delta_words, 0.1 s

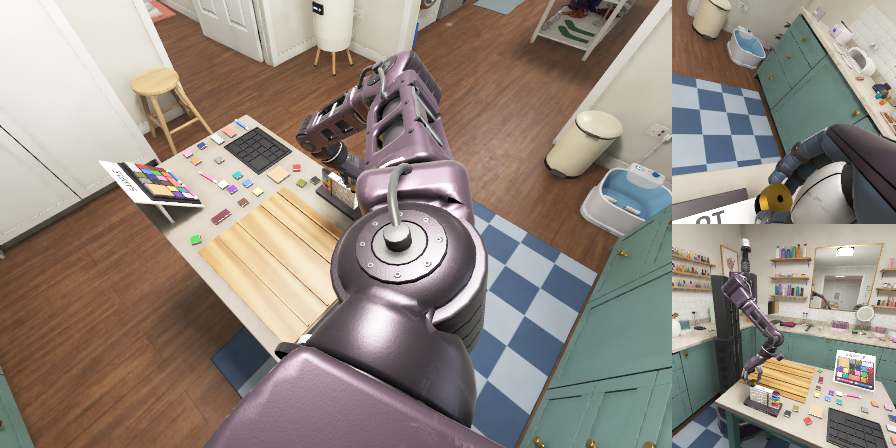R 50 605 531, 0 100 0, 100 0 -2, 20, tips 15 23 105, 20 55 105, 5 55 105, -8 36 47, -18 35 43. Base. Head -64 56. Camera 706, 0 83 56, 100 0 0

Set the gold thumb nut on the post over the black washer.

R down 1 ccw 28 open 5t499498500i500502500m500503500r500500500l500500500 B500500500 E500500
